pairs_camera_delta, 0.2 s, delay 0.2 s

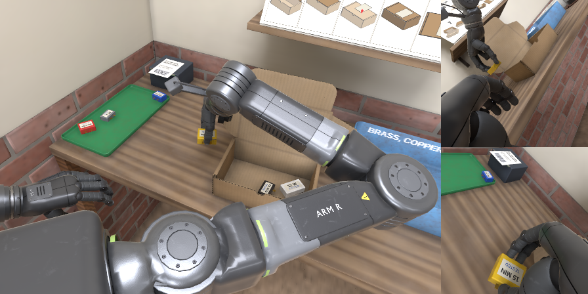R -32 -36 745, -18 72 67, -2 -68 73, 35, tips 15 21 124, 24 70 125, 6 70 125, -10 43 56, -22 42 51. L -269 132 655, 36 41 84, -83 55 9, 60, tips 15 -10 125, 21 -84 125, 4 -84 125, -13 -85 121, -28 -87 109. Base. Camera 614, 4 -74 -68

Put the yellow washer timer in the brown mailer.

R: position x=+47 y=+22 z=-24 rotation rx=+0.5 ry=-13.2 rz=-12.3 grip=-15 thumb thumb_x=+2 thumb_y=+20 thumb_z=-4 index index_x=-1 index_y=-11 index_z=-3 middle middle_x=+0 middle_y=-8 middle_z=-3 ring ring_x=+0 ring_y=+0 ring_z=+0 little little_x=+1 little_y=+0 little_z=+0 | L: position x=+0 y=+0 z=+0 grip=+1 thumb thumb_x=+0 thumb_y=+0 thumb_z=+0 index index_x=+1 index_y=-1 index_z=+0 middle middle_x=+0 middle_y=+0 middle_z=+0 ring ring_x=+0 ring_y=+0 ring_z=+0 little little_x=+0 little_y=+0 little_z=+0 | base forward=+0 left=+0 turn_left=+0.0
